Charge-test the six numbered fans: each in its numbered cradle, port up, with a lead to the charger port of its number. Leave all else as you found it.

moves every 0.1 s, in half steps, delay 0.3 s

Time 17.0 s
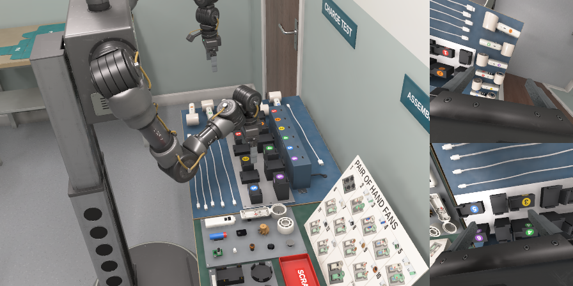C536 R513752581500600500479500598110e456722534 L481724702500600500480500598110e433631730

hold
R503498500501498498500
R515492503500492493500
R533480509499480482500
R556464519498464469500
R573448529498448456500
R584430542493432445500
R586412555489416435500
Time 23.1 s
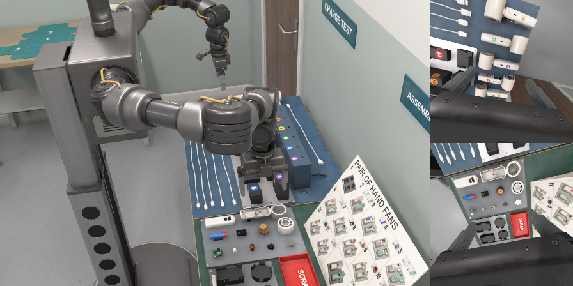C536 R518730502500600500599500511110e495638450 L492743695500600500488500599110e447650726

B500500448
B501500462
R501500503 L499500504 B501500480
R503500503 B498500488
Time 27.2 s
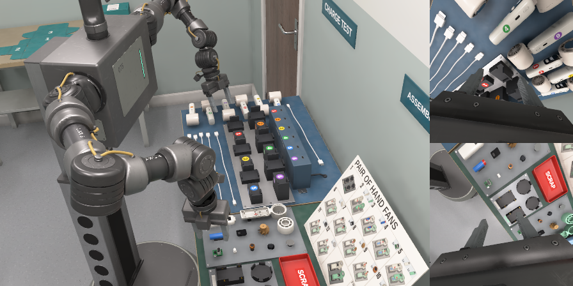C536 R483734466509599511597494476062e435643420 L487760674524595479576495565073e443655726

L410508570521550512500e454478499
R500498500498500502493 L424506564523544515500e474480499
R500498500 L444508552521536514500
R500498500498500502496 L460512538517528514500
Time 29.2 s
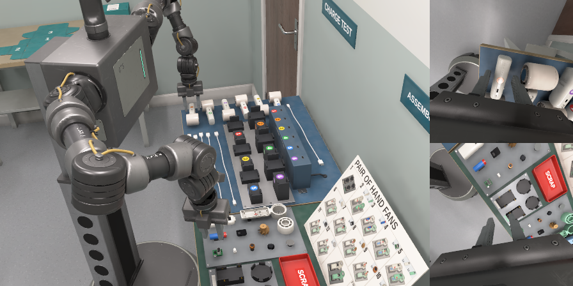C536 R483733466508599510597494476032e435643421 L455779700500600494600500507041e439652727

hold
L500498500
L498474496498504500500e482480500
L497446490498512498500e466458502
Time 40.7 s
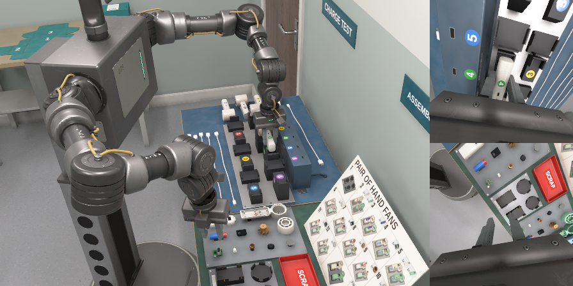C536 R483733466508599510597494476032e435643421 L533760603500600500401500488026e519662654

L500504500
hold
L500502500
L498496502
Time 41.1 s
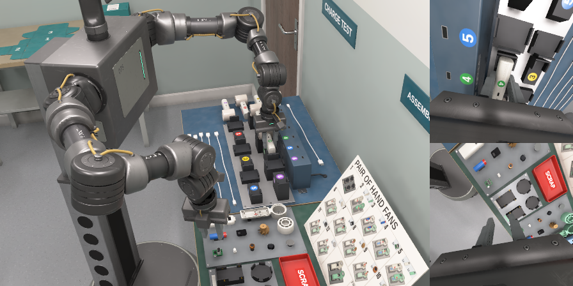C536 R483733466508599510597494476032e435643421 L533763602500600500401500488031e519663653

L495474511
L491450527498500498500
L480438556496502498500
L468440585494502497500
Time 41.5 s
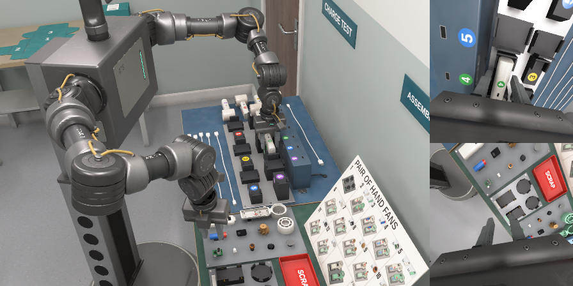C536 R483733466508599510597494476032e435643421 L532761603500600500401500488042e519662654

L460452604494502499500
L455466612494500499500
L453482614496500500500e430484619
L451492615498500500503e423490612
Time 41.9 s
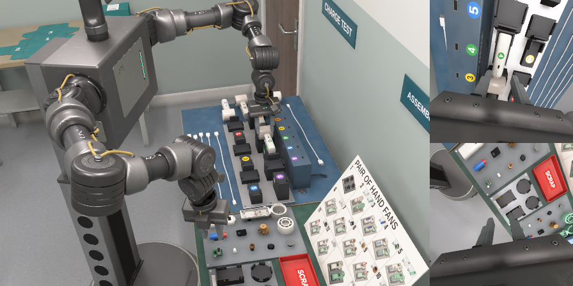C536 R483733466508599510597494476032e435643421 L527750618502600497401502489042e513655673

L449502615498500500500e414496607
L449510615
L449514615
L449518613500500502500
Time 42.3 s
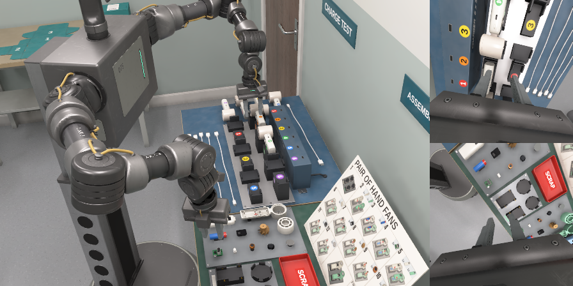C536 R483733466508599510597494476032e435643421 L517747641503600494401502489045e497653696

L449524613
L451528613500498502500
L453530614500498502503
L453532612
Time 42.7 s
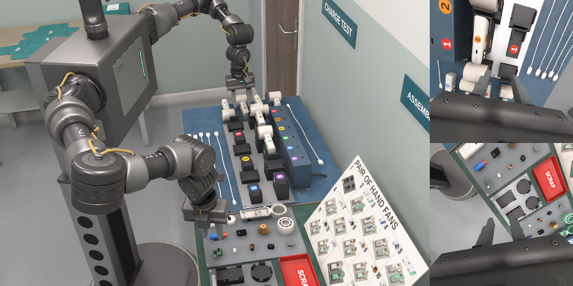C536 R483733467508599510597494476032e435643421 L509750661502600494401502489045e482654710

L458534610500498500500
L460536604502496500500
L468534587
L474532572
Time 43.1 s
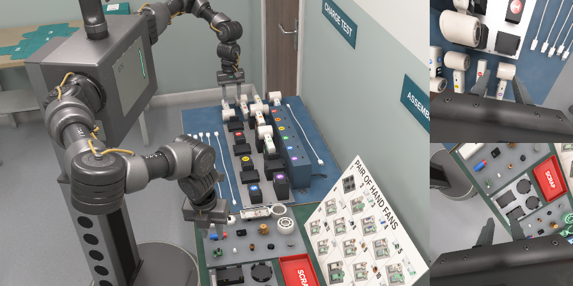C536 R483733466508599510597494476032e435643421 L498758686501600493401500488048e457656723

L484528553500500500500
L490526537
L494522521
L495518511
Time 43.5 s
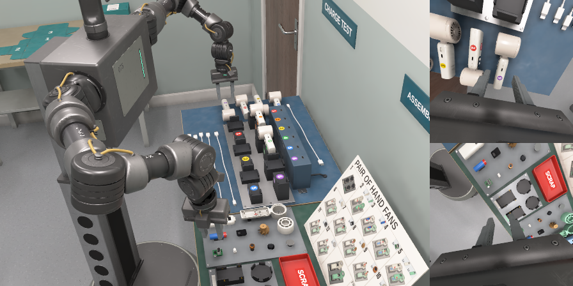C536 R483733466508599510597494476032e435643421 L493763700501600494401500486048e449656725

L500510504
L500506502
L500504500
hold
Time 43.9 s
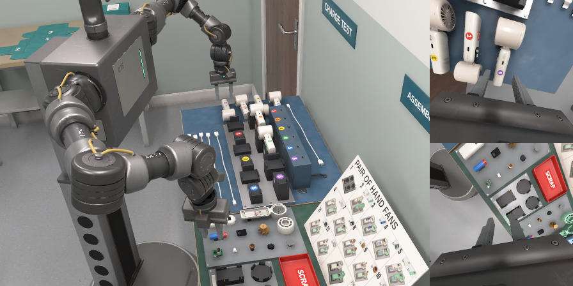C536 R483733466508599510597494476032e435643421 L492768705501600494401500486048e449656725

hold
hold
L500520498
L502540496500498500497
L502550496
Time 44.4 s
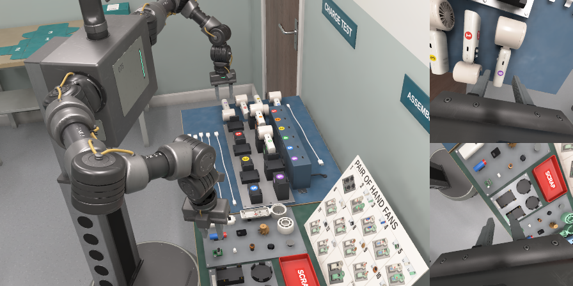C536 R483733466508599510597494476032e435643421 L492768705501600494401500486048e449656725

L502544498
L500532500498500500496
L498518500500500500467
L500508500
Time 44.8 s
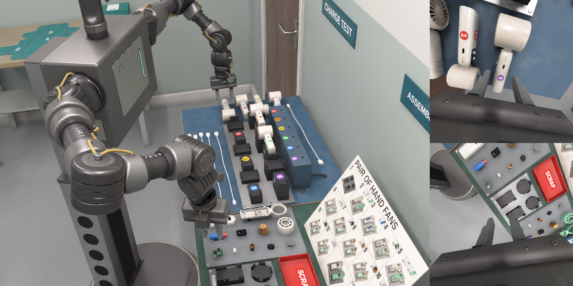C536 R483733466508599510597494476032e435643421 L492776704501600494401500486045e456659723

hold
L500502500
L500496500
L498472498498496500500
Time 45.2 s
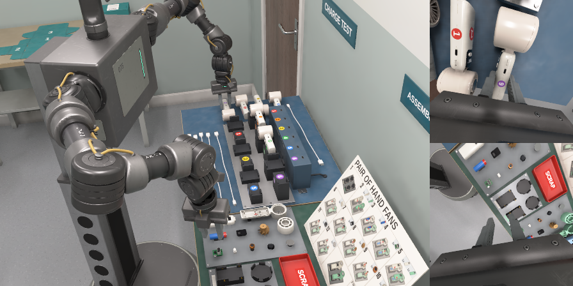C536 R483733466508599510597494476032e435643421 L492779704501600494401500486026e458659722

L497440494498490502500
L494410481496472504500
L494394467493454507500
L495398453489440509500
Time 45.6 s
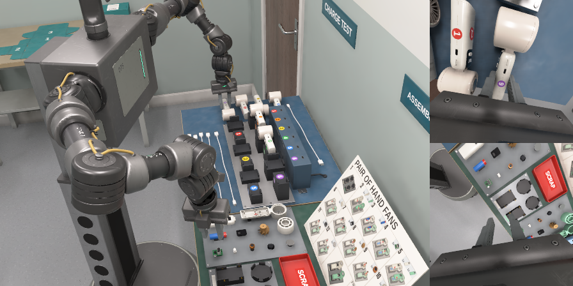C536 R483733467508599510597494476032e435643421 L492778704501600494401500485026e456659723

L500414444489432511500
L507430434489430513500
L514440425489428513500
L524450414489430513500
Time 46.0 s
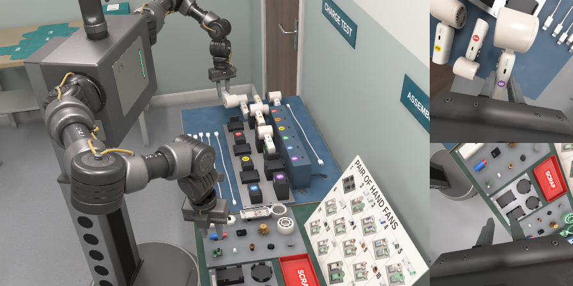C536 R483733466508599510597494476032e435643421 L491759698500599489409495458026e445655726

L531456405491430513500
L538464396492428513500
L542470390492430513500
L547476382495432511500
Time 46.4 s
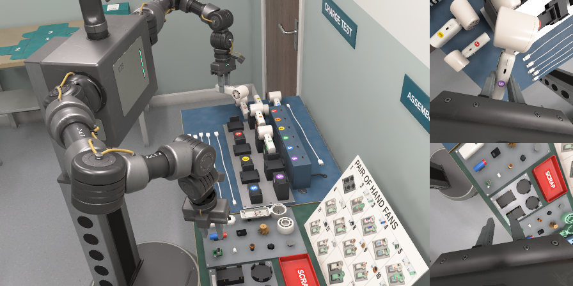C536 R483733467508599510597494476032e436643421 L493746684499598482440485421026e447654726

L551482381495434509500e605498457
L551488381497436510500e615494444
L553490381499440510500
L553494381501442510500
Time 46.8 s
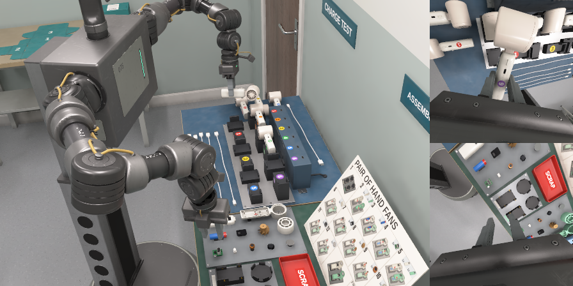C536 R483733467508599510597494476032e436643421 L503740659501597477490477403026e468655719

L551496383503444508500
L549500383503444508500
L549502381503444508500
L549506381505444509500
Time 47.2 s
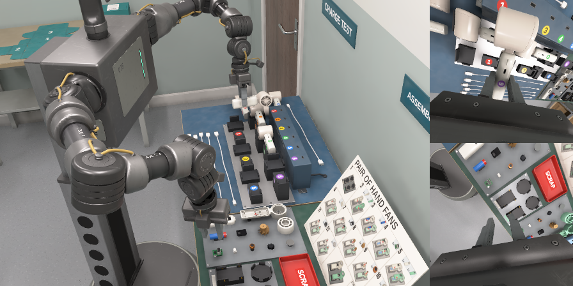C536 R483733466508599510597494476032e435643421 L514738636503597478532478408026e492654702

L547508382507444507500e583500364
L544508380507442507500e572496357
L542510380507442507500
L538514379507440509500e549494346
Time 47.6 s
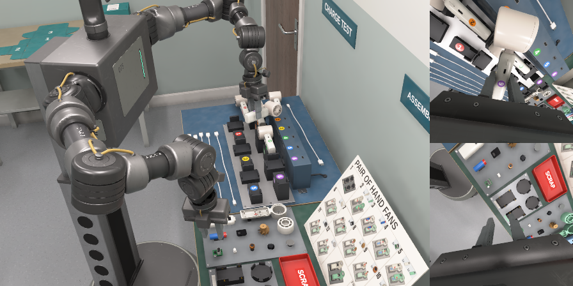C536 R483733466508599510597494476032e435643421 L522739615505598482562483423026e507655684

L535518383509438509500e533492347
L533520385509438507500
L526526390509438507500e508514352
L519530405508446505500e498510369
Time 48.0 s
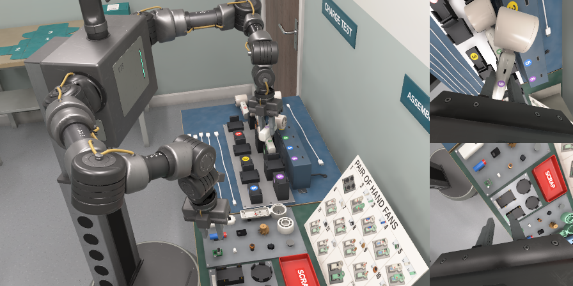C536 R483733466508599510597494476032e435643421 L532742588504599490590492458026e521654647

L515530423508454505500e490516388
L510528447506466503500e489522418
L504530466504476502500e490526445
L502524482502486500500e491518473
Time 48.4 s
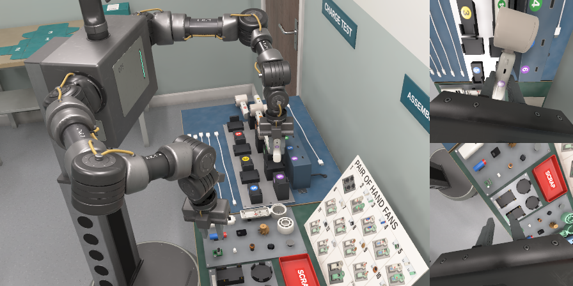C536 R483733466508599510597494476032e435643421 L537748567501600498600499496026e521656620

L501520490500492500500e496516481
L500514496e497508494
L498510500
hold
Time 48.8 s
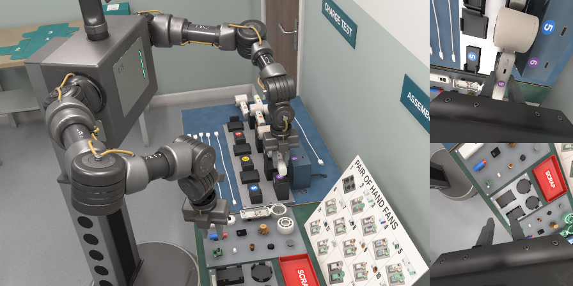C536 R483733466508599510597494476032e435643421 L538753560500600500599500511026e519660613

L500500500
hold
hold
hold
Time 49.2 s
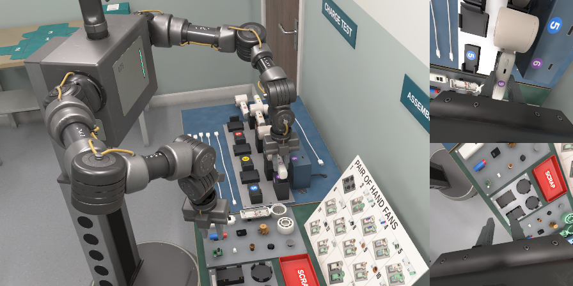C536 R483733466508599510597494476032e436643421 L538755560500600500599500513026e519662612

L500514502
L500530502
L500536502
L500528500
L500518500
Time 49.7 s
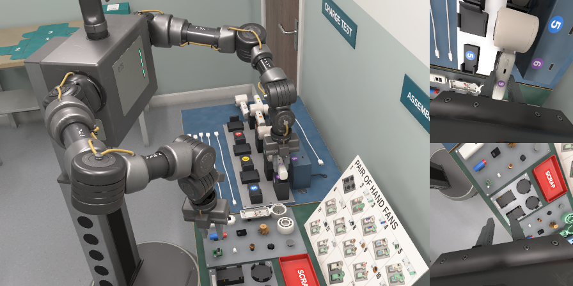C536 R483733466508599510597494476032e436643421 L538757560500600500599500512026e519662612

L498512500500500500516
hold
L500502500
hold
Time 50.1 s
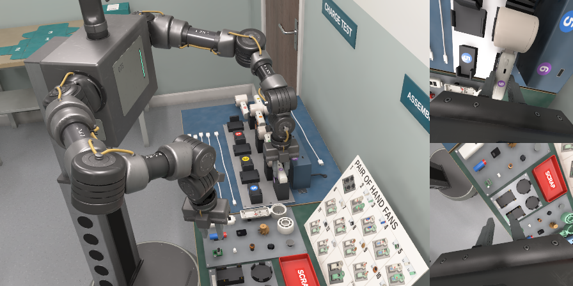C536 R483733466508599510597494476032e436643421 L538762560500600500599500512026e518666611

L500496504
L498476516500500498500
L498454536498500498500
L494444568496502498500
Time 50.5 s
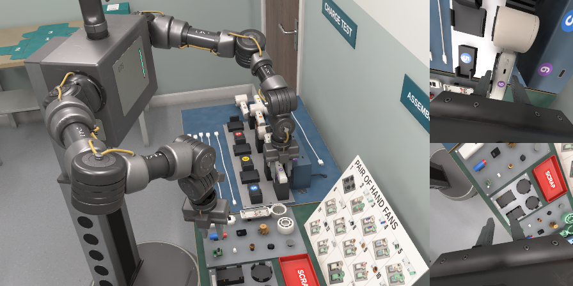C536 R483733466508599510597494476032e436643421 L538763560500600500599500512042e518667611

L489448597494502497500
L485458617494500495500e509464638
L484466623494500495500
L482472623496500498500
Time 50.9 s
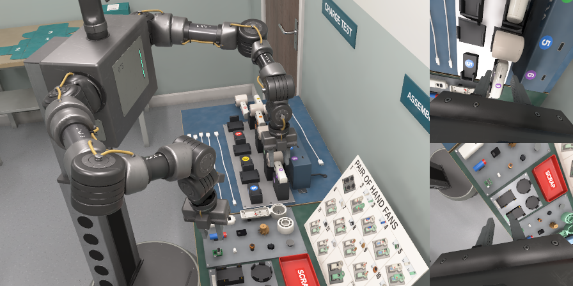C536 R483733466508599510597494476032e435643421 L537753572502600498599498512042e521660627

L480476623496500498500
L478480622498500498500
L478484624498498496500
L476488626e453484618
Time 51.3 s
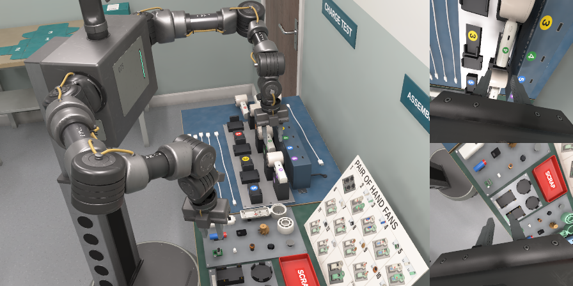C536 R483733466508599510597494476032e435643421 L533747597505600494599496512042e519655655

L474492626500498498503
L472494626502498500500
L472496624
L472500626504498500500
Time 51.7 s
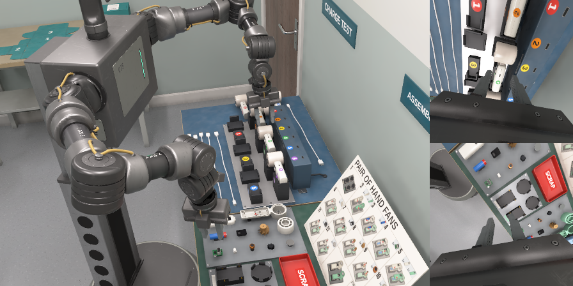C536 R483733467508599510597494476032e435643421 L529745619507600494599493513042e512654674

L472504626506498501500
L470512627506496501500
L470518627506496503500
L470526623508496505503e425506558
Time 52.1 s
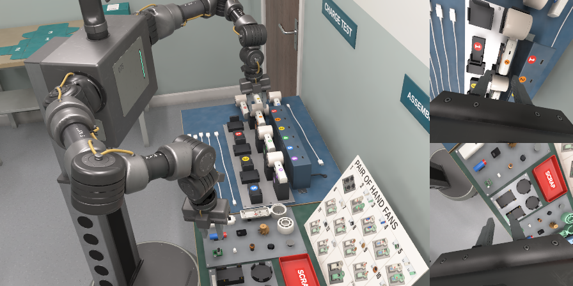C536 R483733466508599510597494476032e435643421 L524744643508600495599493514045e498653696

L471534619509498505500e435504545
L475546612509498505500
L478556604509498507500
L483558583507498507500
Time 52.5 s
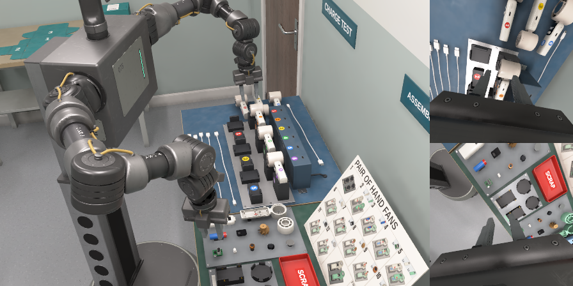C536 R483733467508599510597494476032e435643421 L517749672505600500599495516048e478654713

L489556559506500505500
L494548540504500504500
L497540524
L501528510
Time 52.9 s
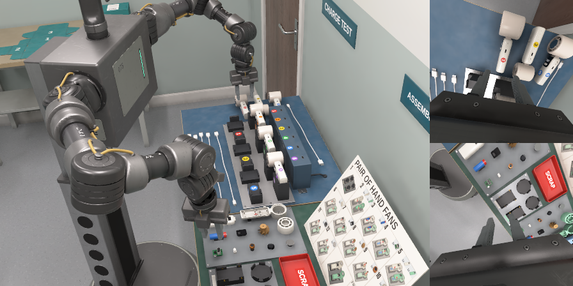C536 R483733467508599510597494476032e435643421 L514760689501600505599498517048e473657716

L499522506502500500500
L500514502
L500508500
L500504500
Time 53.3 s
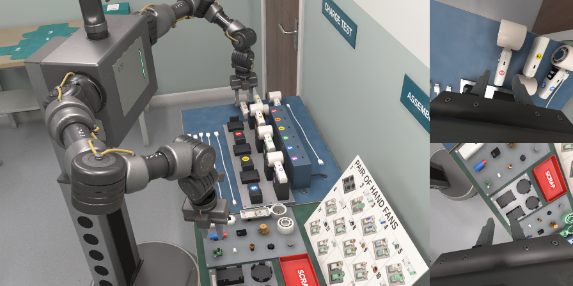C536 R483733466508599510597494476032e435643421 L513767692499600506599500517048e474660715

hold
hold
hold
L502520498500502500500
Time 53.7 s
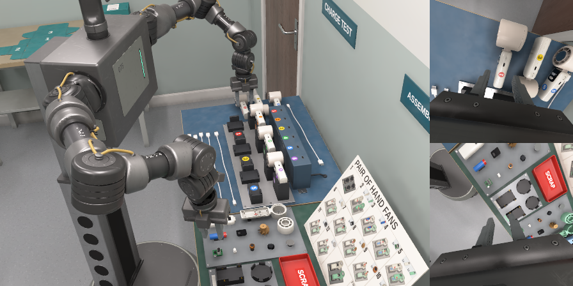C536 R483733466508599510597494476032e435643421 L513768693499600507599500517048e475660714

L502540498498502500497
L502550498
L502546500e522514484
L500532500500500500496e520510486
L500518500500500498467
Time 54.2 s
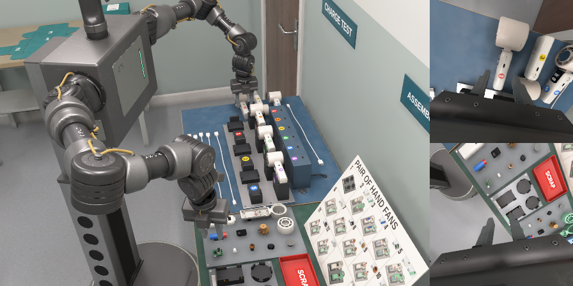C536 R483733466508599510597494476032e435643421 L513773692499600506599500516047e477663713

hold
hold
hold
L498496498
